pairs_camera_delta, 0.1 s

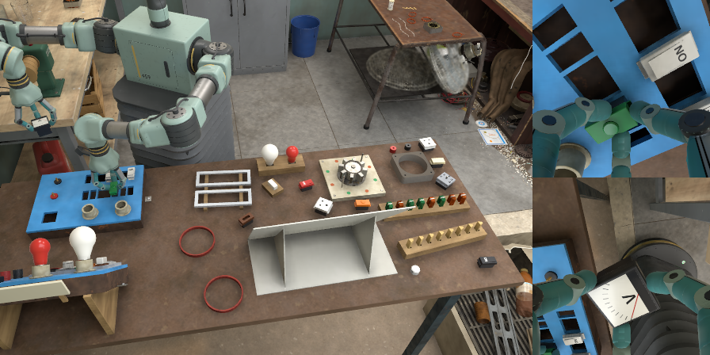R -757 -186 1403, 0 68 73, 48 -64 60, 54, tips 0 -34 146, 28 18 146, -33 20 146. L -500 20 1375, 0 68 73, -13 -73 67, 22, tips 0 17 146, 16 -9 146, -17 -10 146. Base. Camera 1903, 1 -68 -73

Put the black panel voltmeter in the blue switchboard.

R: position x=+0 y=+0 z=+0 grip=-14 thumb thumb_x=+0 thumb_y=+11 thumb_z=-3 index index_x=-10 index_y=-7 index_z=-4 middle middle_x=+16 middle_y=-10 middle_z=-5 | L: position x=+1 y=+2 z=+3 grip=-15 thumb thumb_x=+0 thumb_y=-4 thumb_z=-2 index index_x=-15 index_y=+4 index_z=-7 middle middle_x=+15 middle_y=+4 middle_z=-7
